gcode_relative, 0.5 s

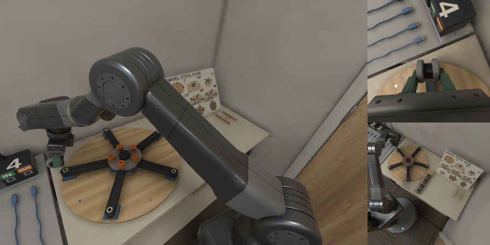R 577 519 108, 2 31 -95, 100 -7 0, 44. Base. Camera 14 311 641, 69 -39 -61, -43 -90 9

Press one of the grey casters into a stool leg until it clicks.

G91 G1 X-0.7 Y-1.0 Z-19.0 A0.0 B0.0 C0.0 S24.9
